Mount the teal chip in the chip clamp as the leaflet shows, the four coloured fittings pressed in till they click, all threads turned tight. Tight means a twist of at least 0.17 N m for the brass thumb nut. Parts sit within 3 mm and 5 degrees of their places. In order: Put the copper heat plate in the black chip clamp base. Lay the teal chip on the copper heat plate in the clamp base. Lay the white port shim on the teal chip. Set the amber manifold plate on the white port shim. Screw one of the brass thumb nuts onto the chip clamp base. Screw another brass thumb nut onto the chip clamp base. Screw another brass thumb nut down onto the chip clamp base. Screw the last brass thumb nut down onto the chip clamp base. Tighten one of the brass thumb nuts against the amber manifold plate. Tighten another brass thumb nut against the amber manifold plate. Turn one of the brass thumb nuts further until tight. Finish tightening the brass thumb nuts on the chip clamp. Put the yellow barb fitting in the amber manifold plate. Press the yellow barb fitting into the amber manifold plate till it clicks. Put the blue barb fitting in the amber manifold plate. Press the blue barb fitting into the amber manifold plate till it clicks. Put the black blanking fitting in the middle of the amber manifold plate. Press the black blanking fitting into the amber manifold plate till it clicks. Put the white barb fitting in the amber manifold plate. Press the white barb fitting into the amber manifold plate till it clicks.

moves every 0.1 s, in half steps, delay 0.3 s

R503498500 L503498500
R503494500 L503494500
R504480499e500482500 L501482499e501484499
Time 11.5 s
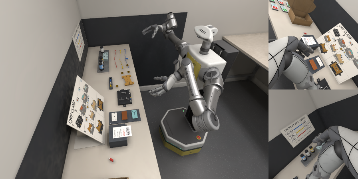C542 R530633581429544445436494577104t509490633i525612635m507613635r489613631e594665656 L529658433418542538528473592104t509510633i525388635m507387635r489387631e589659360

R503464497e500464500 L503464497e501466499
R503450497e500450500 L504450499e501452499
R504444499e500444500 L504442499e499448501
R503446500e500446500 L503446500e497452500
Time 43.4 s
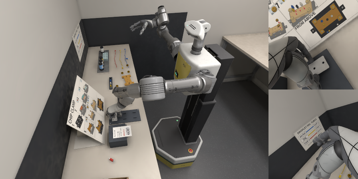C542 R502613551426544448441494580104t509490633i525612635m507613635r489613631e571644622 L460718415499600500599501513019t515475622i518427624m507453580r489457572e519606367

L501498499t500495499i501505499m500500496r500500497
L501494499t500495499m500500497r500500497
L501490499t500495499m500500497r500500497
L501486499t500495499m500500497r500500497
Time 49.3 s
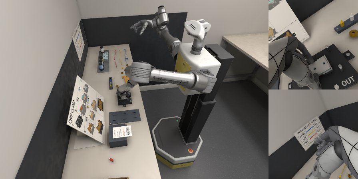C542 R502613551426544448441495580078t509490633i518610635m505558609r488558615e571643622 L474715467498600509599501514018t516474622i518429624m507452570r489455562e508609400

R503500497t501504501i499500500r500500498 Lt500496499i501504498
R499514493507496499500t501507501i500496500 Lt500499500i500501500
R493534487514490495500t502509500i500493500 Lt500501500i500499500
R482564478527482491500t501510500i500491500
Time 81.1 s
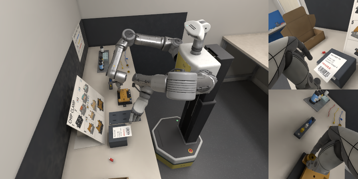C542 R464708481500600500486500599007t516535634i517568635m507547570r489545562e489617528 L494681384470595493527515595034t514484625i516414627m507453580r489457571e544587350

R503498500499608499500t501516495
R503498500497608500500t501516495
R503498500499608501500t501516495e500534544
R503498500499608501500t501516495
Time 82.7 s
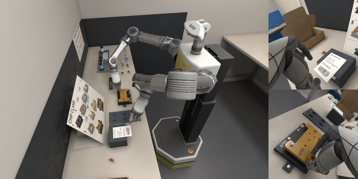C542 R464708481500600501524501403008t516534634i517567635m507548567r489547560e499629571 L494681384470595493527515595034t514484625i516414627m507453580r489457571e544587350

R501496499499546501500t501518494
R501496499501518501500t501518494
Rt501518494
Rt501518494
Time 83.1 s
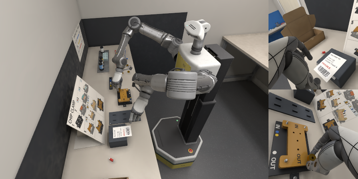C542 R464708481500600500454500411008t516534634i517567635m507548567r489547560e502607567 L494681384470595493527515595034t514484625i516414627m507453580r489457571e544587350

Rt500514496i502488496
Rt500505499i501495499
R501498499500498500500t500499500i500501500
R501498499500490500500
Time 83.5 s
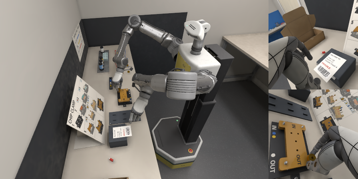C542 R464708481500600500451500413008t516534634i517567635m507548567r489547560e502601563 L494681384470595493527515595034t514484625i516414627m507453580r489457571e544587350

R503498500500484500500i500501500
R501500501500474500500t500500499i500501500
R501500501500464500500t500498500i500503500
R501500501500434500500t499495500i499505500m500500502r500499503
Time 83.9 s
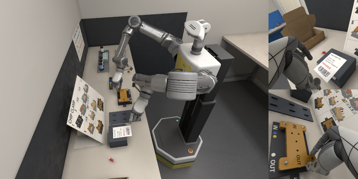C542 R464708480500600500455500411011t515531635i517568635m507548567r489547560e502603565 L494681384470595493527515595034t514484625i516414627m507453580r489457571e544587350

R501498501500406500500m500498507r500499505
R501500501499388499500t500498500m500498508r500499506
R501498499499384499500i500501500m500498505r500499506
R503498497499384499500m499501505r500499505
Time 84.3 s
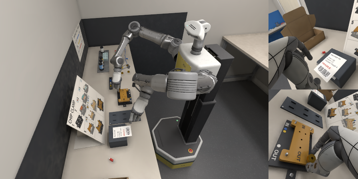C542 R464708481500600501490501400016t515528634i516572635m507548569r489546562e501618573 L494681384470595493527515595034t514484625i516414627m507453580r489457571e544587350

R504498496500384500500r500498504
R504500496501384499500m499501504
R503498497503384500500
R503498497503384500500m500500502e472490384
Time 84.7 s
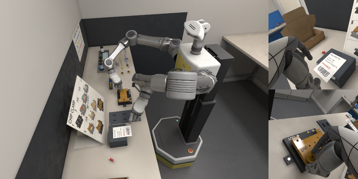C542 R464708481500600499566500425017t515527634i516574635m507546577r489545569e495634565 L494681384470595493527515595034t514484625i516414627m507453580r489457571e544587350

R503498497504384502500
R501496499504384502500
R503496500504384502500
R503498500503384503500
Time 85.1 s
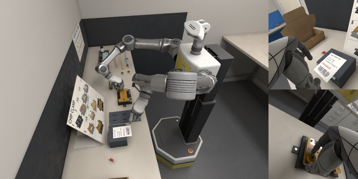C542 R464708481501600498600499498017t515527634i516574635m507547580r489543571e488636545 L494681384470595493527515595034t514484625i516414627m507453580r489457571e544587350

R501498501503384503500
R501498501503384503500
R501496501503384503500
R501496501501384504500e509442492
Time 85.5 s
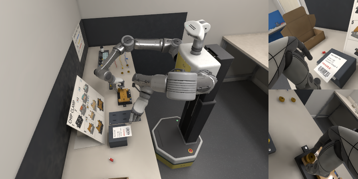C542 R465708480501600498570501572017t515527634i516574635m507547580r489543571e487630529 L494681384470595493527515595034t514484625i516414627m507453580r489457571e544587350

R500496503501384504500
R501498501501384501500
R503498503501384501500
R503498503500386500500
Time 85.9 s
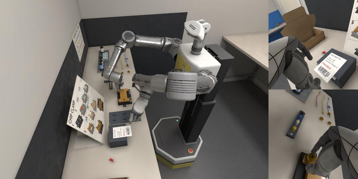C542 R464708480501600499494501600017t515527634i516574635m507547580r489543571e488620526 L494681383470595493527515595034t514484625i516414627m507453580r489457571e544587350

R503496503499386501500
R503498503499386501500e521468576
R503498503499386501500
R501498501500386500500
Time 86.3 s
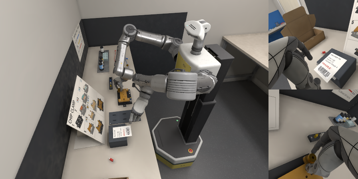C542 R464708480501600500423500563017t515527634i516574635m507547580r489543571e491610533 L494681383470595493527515595034t514484625i516414627m507453580r489457571e544587350

R503498503499388499500e532486587
R501498504497402500500
R500496503497424500500
R499496501497456500500
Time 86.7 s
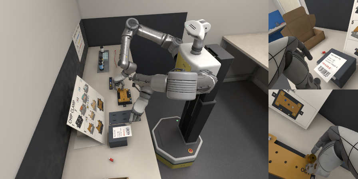C542 R464708480500600501401500486017t515527634i516574635m507547580r489543571e495605550 L494681384470595493527515595034t514484625i516414627m507453580r489457571e543587350

R500498500497482500500
hold
hold
R501498501
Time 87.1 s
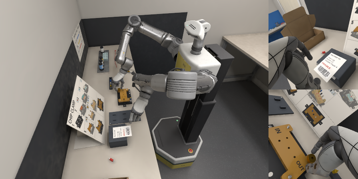C542 R464708481500600501418500443017t515527634i516574635m507547580r489543571e500602560 L494681384470595493527515595034t514484625i516414627m507453580r489457571e543587350

hold
R501498501
R501498501
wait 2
R501498501500502500500t501504500i500497500
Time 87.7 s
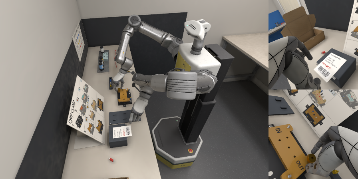C542 R464708481500600500418500442017t515527634i516574635m507547580r489543571e500602561 L494681384470595493527515595034t514484625i516414627m507453580r489457571e543587350

R501498501500504500500t501505500i500495500
R503498500500506500500t501505500
R503500500500510500500t501504500i500495500
R503500500500520500500t500499500i500495500
R503498500500534500500t500503499i500498499
R503498500500556500500t501509497i501493497m500500498r500500499e483512467
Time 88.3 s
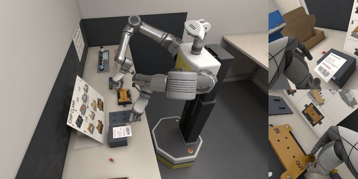C542 R464708481500600500417500444012t515531634i516571635m507547580r489543571e500602561 L494681384470595493527515595034t514484625i516414627m507453580r489457571e543587350

R503500500500578500500t501516495i502487495m500500496r500500497
R501498499501596501500t501516495i502485495
R501498499501604501500t501515496m500500497r500500497e468518410
R501498499503608500500t501515496m500500497r500500497
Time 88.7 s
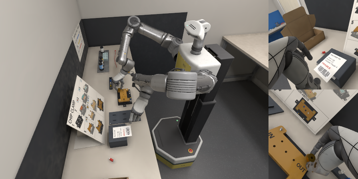C542 R464708481501600500406500466009t516533634i517568635m507547580r489543571e499604558 L494681384470595493527515595034t514484625i516414627m507453580r489457571e543587350

R501498499503610500500t501516495m500500497r500500497
R501498499503610500500t501516495i502487496m500500497r500500497
R503498500500610500500t501516495m500500497r500501497
R503498500500610500500t501516495m500500497r500501497
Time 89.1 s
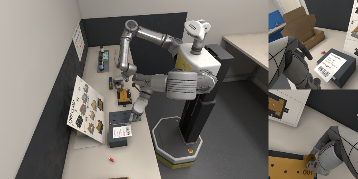C542 R464708481500600499404500527008t516533634i517566634m507547576r489543567e493607543 L494681384470595493527515595034t514484625i516414627m507453580r489457571e543587350

R500498500500610500500t501516495m500500497e487544454
R500498500501610499500t501515495m500500497r500501498
R500498500500610500500t501515495m500501498
R501498501500610500500t501515495m500501498r500501499e493540487
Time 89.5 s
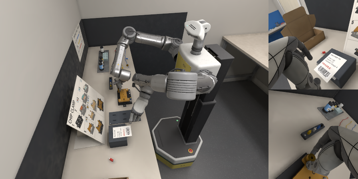C542 R464708481500600499460501591007t516534634i517567635m507547571r489544563e489615530 L494681384470595493527515595034t514484625i516414627m507453580r489457571e544587350

R501498501500610500500t501515496m500501499r499502499e496530496
R501498501499610499500t501515496
R500498503497610500500t501515496
R500498503497610500500t501515495
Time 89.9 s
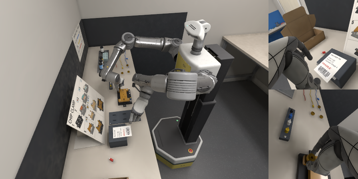C542 R465708481500600500536500593008t516534634i517567635m507548568r489545561e488624525 L494681383470595493527515595034t514484625i516414627m507453580r489457571e544587350

R500498503499610501500t501515495
R500498503499612501500t501515495
R503498503497610500500t501514496i503485495
R501498504497610500500t501515495
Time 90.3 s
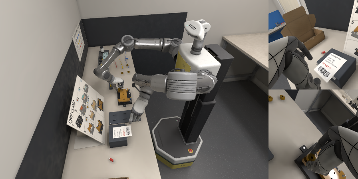C542 R464708481500600500591500541008t516534634i517567635m507548568r488547560e487631532 L494681384470595493527515595034t514484625i516414627m507453580r489457571e544587350

R500498503497610500500t500515495i502486495
R501498504497612500500t501515495
R503496503497612500500t501515495
R503496503499610501500t500515495
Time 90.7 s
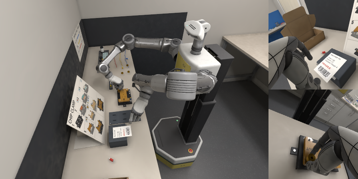C542 R464708481500600501594501465008t516534634i518567635m507548568r488547560e489634549 L494681384470595493527515595034t514484625i516414627m507453580r489457571e544587350

R503498503497610503500t501515496e539460568
R503496503497610503500t501515496
R503496500497608503500t500515496
R504498499499594501500t500514495e508384465
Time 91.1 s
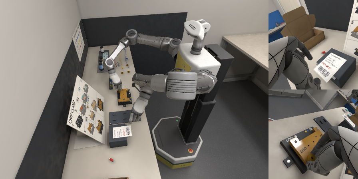C542 R464708481501600502542501409008t516534634i517567635m507548568r488547560e497632568 L494681384470595493527515595034t514484625i516414627m507453580r489457571e544587350

R504496499499574501500t500514495
R503496500499544501500t500515495
Rt500515496
Rt500515496
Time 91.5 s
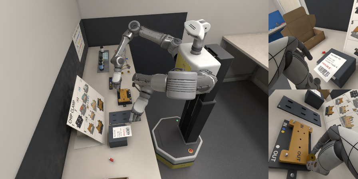C542 R464708481501600500469501405008t516534634i517567635m507548568r488547560e502613571 L494681384470595493527515595034t514484625i516414627m507453580r489457571e544587350

Rt500515496
Rt500511497i502489497
Rt500503499i501496499
R503496500501496501500t500499500i500500499
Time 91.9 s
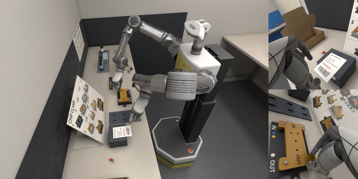C542 R464708481501600500451500413008t516534634i517567635m507548568r488547560e502602564 L494681384470595493527515595034t514484625i516414627m507453580r489457571e544587350

R503498500501490501500i500501500
R503498500500484500500t500499500
R501500501500474500500i500501500
R501500501500462500500t500498500i500502500
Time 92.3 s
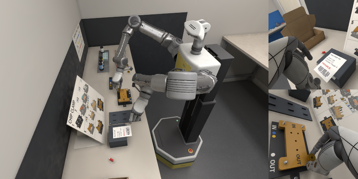C542 R464708481500600500452500412009t516533634i517568635m507548568r488547560e502602564 L494681384470595493527515595034t514484625i516414627m507453580r489457571e544587350

R501500501500434500500t500497500
R501498501500408500500
R501500501497394500500t500498500i500501500m500499502r500499502
R501498499499390499500m500499504r500498504
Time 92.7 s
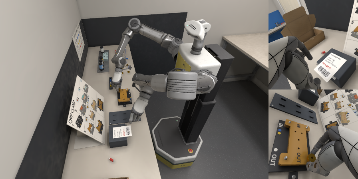C542 R464708481500600501469501405012t515531634i517570635m507548568r488547560e502613571 L494681384470595493527515595034t514484625i516414627m507453580r489457571e544587350

R503498497499390499500
R503498497500390500500
R503500497503390500500m500500501
R503498497503390500500m500499503r501499503
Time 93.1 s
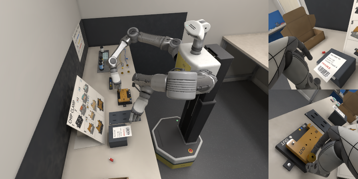C542 R464708481500600500538500408015t515529634i517572635m507547570r488546562e498632570 L494681384470595493527515595034t514484625i516414627m507453580r489457571e544587350

R503498497503390500500t500499500i500501500m500498504r501499505e470494389
R501498499504390502500m500498504r500499505
R501498499504390502500m500500502r500499504
R503498500504390502500m500500502
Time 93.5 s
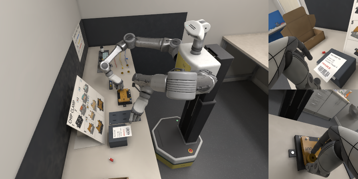C542 R464708481500600498592499462015t515529634i517572635m507547572r489545565e490636552 L494681384470595493527515595034t514484625i516414627m507453580r489457571e544587350

R503498500503390503500m500500502
R501498501503390503500m500500502r500500501
R501498501503390503500m500501502
R501496501503392503500e505450468
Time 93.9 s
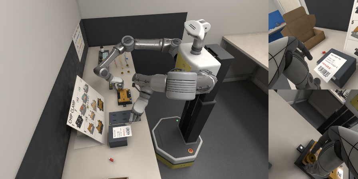C542 R464708481501600498593500538016t515528634i517573635m507545576r489543570e487633534 L494681384470595493527515595034t514484625i516414627m507453580r489457571e543587350

R500496500503406503500
R500496500503426503500m500501502
R501498501501458501500
hold
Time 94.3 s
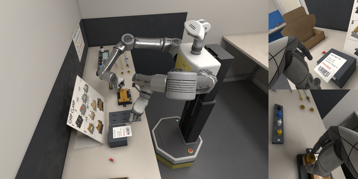C542 R465709481501600499540500592016t515528634i517573635m507546579r489543571e487625526 L494681384470595493527515595034t514484625i516414627m507453580r489457571e543587350

R500498503499498501500
hold
hold
Rt500501500i499501500
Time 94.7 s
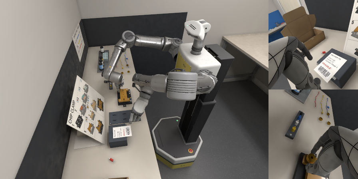C542 R464708481501600500506500600016t515528634i517573635m507547580r489543571e488620525 L494681384470595493527515595034t514484625i516414627m507453580r489457571e544587350

R503498503500502500500t501504500i500497500
R503500503500506500500i500493500
R501500501500510500500t500504500i500492500
R501498501500522500500t500500501i500497500
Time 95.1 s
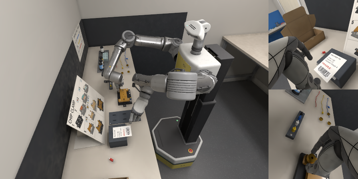C542 R464708481500600500506500600016t515528634i516574635m507547580r489543571e488619526 L494681384470595493527515595034t514484625i516414627m507453580r489457571e544587350

R503498500500536500500t500502500
R503500500500558500500t500509498i501492498m500500498r500500498
R501500501500576500500t501515495i502486495m500500496r500500497
R501500504500594500500t501515495i502484495r500500497
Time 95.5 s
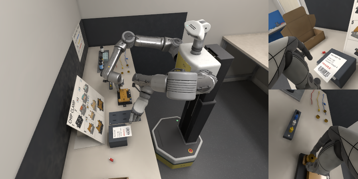C542 R464708481500600500518500598011t515531635i516569635m507547580r489543571e488621525 L494681384470595493527515595034t514484625i516414627m507453580r489457571e544587350

R503498503500606500500t501515495i503483495m500500496r500500497
R501498501499612501500t501515495i503484495m500500497r500500497
R500498503499612501500t501515496m500500497r500500497e502530552
R501498504499612501500t501515496m500500497r500501497
